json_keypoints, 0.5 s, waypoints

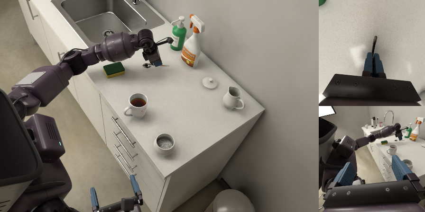R 397 -276 312, 28 95 -12, 96 -28 4, 94. L 941 235 59, 38 -17 -91, -43 -90 -1, 4. Camera 295 -503 1015, 41 43 -80, 80 -59 9
{"right": {"points": [362.6, -390.6, 326.9, 341.9, -260.5, 309.8, 451.3, -292.4, 314.6]}, "left": {"points": [895.8, 254.6, 167.9, 936.3, 223.9, 58.5, 946.6, 245.7, 58.9]}}

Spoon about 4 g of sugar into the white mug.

{"right": {"points": [362.0, -390.6, 327.4, 341.3, -260.5, 310.2, 450.6, -292.4, 315.2]}, "left": {"points": [867.4, 229.3, 168.9, 917.5, 218.1, 60.0, 918.6, 238.1, 60.3]}}
